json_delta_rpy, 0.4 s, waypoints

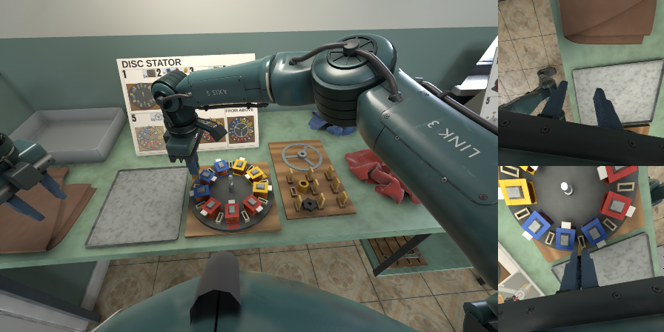R 500 91 107, 0 0 -100, -98 20 0, 4. L 393 364 148, 1 0 -100, 93 -37 1, 41. Base. Camera 109 -9 508, 69 -7 -72, -11 -99 0

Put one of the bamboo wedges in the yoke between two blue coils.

{"right": {"position": {"x": 0.0, "y": -1.0, "z": -21.7}, "grip": 0.00}, "base": {"forward": -0.1, "left": -0.1, "turn_left": 0.0}}
